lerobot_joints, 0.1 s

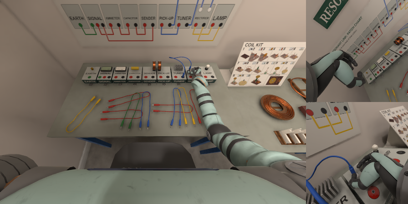R joints 31 11 1 68 -12 -30 115, 684 -269 55, 79 45 -41, 50 -87 1, 11, tips 14 23 91, 14 57 91, 5 37 62. L joints 106 87 -60 101 128 -109 76, 472 303 488, 0 0 -100, -100 0 0, 11, tips 14 -22 91, 14 -56 92, 5 -37 62. Torso joints 286. Base. Head 0 55. Camera 107 1 577, 50 0 -87, 0 -100 0
{"right_j1.pos": 30.7, "right_j2.pos": 11.3, "right_j3.pos": 0.9, "right_j4.pos": 67.9, "right_j5.pos": -11.5, "right_j6.pos": -29.8, "right_j7.pos": 114.6, "right_grip.pos": 14, "right_thumb_x.pos": 14.5, "right_thumb_y.pos": 22.8, "right_thumb_z.pos": 90.5, "right_index_x.pos": 14.3, "right_index_y.pos": 56.7, "right_index_z.pos": 91.1, "right_middle_x.pos": 5.1, "right_middle_y.pos": 36.6, "right_middle_z.pos": 61.7, "left_j1.pos": 106.4, "left_j2.pos": 87.2, "left_j3.pos": -60.4, "left_j4.pos": 101.4, "left_j5.pos": 128.3, "left_j6.pos": -109.0, "left_j7.pos": 76.0, "left_grip.pos": 14, "left_thumb_x.pos": 14.3, "left_thumb_y.pos": -22.3, "left_thumb_z.pos": 90.6, "left_index_x.pos": 14.3, "left_index_y.pos": -56.1, "left_index_z.pos": 91.7, "left_middle_x.pos": 5.0, "left_middle_y.pos": -36.5, "left_middle_z.pos": 62.1, "t1.pos": 285.7, "forward.pos": 0.0, "left.pos": 0.0, "turn_left.pos": 0.0, "pan.pos": 0.0, "tilt.pos": 55.1}

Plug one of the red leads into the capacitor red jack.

{"right_j1.pos": 26.4, "right_j2.pos": 13.3, "right_j3.pos": 0.0, "right_j4.pos": 77.3, "right_j5.pos": -5.0, "right_j6.pos": -35.3, "right_j7.pos": 112.9, "right_grip.pos": 14, "right_thumb_x.pos": 14.6, "right_thumb_y.pos": 23.0, "right_thumb_z.pos": 89.9, "right_index_x.pos": 14.1, "right_index_y.pos": 56.4, "right_index_z.pos": 91.1, "right_middle_x.pos": 5.1, "right_middle_y.pos": 36.6, "right_middle_z.pos": 62.7, "left_j1.pos": 106.4, "left_j2.pos": 87.2, "left_j3.pos": -60.4, "left_j4.pos": 101.4, "left_j5.pos": 128.3, "left_j6.pos": -109.0, "left_j7.pos": 76.0, "left_grip.pos": 14, "left_thumb_x.pos": 14.7, "left_thumb_y.pos": -22.0, "left_thumb_z.pos": 90.6, "left_index_x.pos": 14.4, "left_index_y.pos": -56.9, "left_index_z.pos": 91.4, "left_middle_x.pos": 5.8, "left_middle_y.pos": -36.6, "left_middle_z.pos": 62.3, "t1.pos": 285.7, "forward.pos": 0.1, "left.pos": 0.1, "turn_left.pos": 0.0, "pan.pos": 0.0, "tilt.pos": 55.0}
